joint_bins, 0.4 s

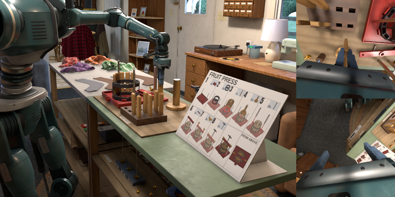R joints -23 135 52 99 -46 99 -138, 382 -250 520, 0 0 -100, 0 100 0, 110. L joints 91 61 -109 84 -88 73 -126, 486 402 157, -1 0 -100, -52 85 0, 11. Torso joints 484. Base. Camera 797 -1127 519, -23 93 -28, 97 24 1

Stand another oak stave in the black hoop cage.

128 128 128 128 128 128 128 255 155 169 139 169 126 163 216 0 128 128 128 128
